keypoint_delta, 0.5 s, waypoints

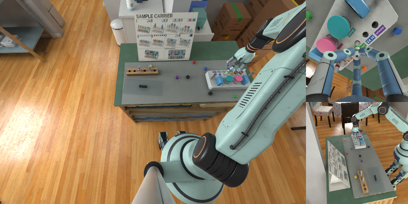R 530 560 464, 1 100 -2, -23 2 97, 11, tips 0 -14 146, 12 6 146, -12 6 147. Base. Camera 1493, 0 93 36, 100 0 0

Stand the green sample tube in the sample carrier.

R500513500498500511503499490t500507497i492496496m509494495 B500500500
